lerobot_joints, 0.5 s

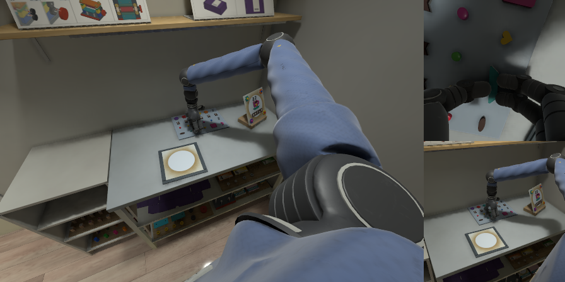R joints 102 52 -123 85 -68 9 -49, 809 -515 819, -1 0 -100, -99 14 1, 7, tips 0 -16 159, 15 13 160, -15 13 160. Torso joints 673. Camera 119 -63 1494, 54 -48 -69, -66 -75 0
{"j1.pos": 102.2, "j2.pos": 52.0, "j3.pos": -122.9, "j4.pos": 85.3, "j5.pos": -67.9, "j6.pos": 9.3, "j7.pos": -49.3, "grip.pos": 4, "thumb_x.pos": 0.0, "thumb_y.pos": -16.5, "thumb_z.pos": 159.4, "index_x.pos": 15.2, "index_y.pos": 12.7, "index_z.pos": 159.9, "middle_x.pos": -15.2, "middle_y.pos": 12.6, "middle_z.pos": 160.1, "t1.pos": 673.5}

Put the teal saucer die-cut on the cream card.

{"j1.pos": 103.5, "j2.pos": 52.6, "j3.pos": -122.2, "j4.pos": 86.9, "j5.pos": -69.5, "j6.pos": 9.3, "j7.pos": -48.0, "grip.pos": 0, "thumb_x.pos": 0.0, "thumb_y.pos": -10.4, "thumb_z.pos": 155.5, "index_x.pos": 15.2, "index_y.pos": 8.6, "index_z.pos": 157.8, "middle_x.pos": -15.2, "middle_y.pos": 8.5, "middle_z.pos": 158.0, "t1.pos": 673.5}
